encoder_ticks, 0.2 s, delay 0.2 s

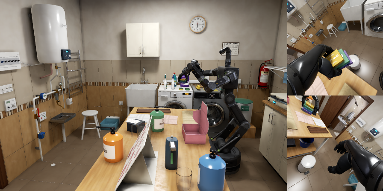R joints 66 57 -34 119 78 -78 18, 451 -202 1212, 21 15 -97, 79 55 25, 64, tips 15 7 124, 21 87 125, 4 86 125, -12 88 121, -27 89 109. L joints 66 32 -24 90 67 -100 3, 533 200 1183, -6 -11 -99, -82 57 -2, 52, tips 16 -12 124, 21 -79 125, 4 -79 125, -13 -79 122, -28 -76 109. Torso joints 373. Base. Camera 793 2407 1537, 9 -97 -23, -100 -9 -1
2795,2702,1661,3407,2934,1166,2256,64,15,7,124,21,87,125,4,86,125,-12,88,121,-27,89,109,2799,2408,1774,3069,2805,910,2078,52,16,-12,124,21,-79,125,4,-79,125,-13,-79,122,-28,-76,109,373,0,0,2048

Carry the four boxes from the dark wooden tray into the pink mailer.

2795,2703,1661,3407,2935,1166,2256,64,15,7,124,21,87,125,4,86,125,-12,87,121,-28,89,109,2800,2408,1774,3070,2805,909,2079,37,16,-36,120,20,-66,124,5,-71,123,-12,-76,122,-28,-76,109,373,0,16,2048
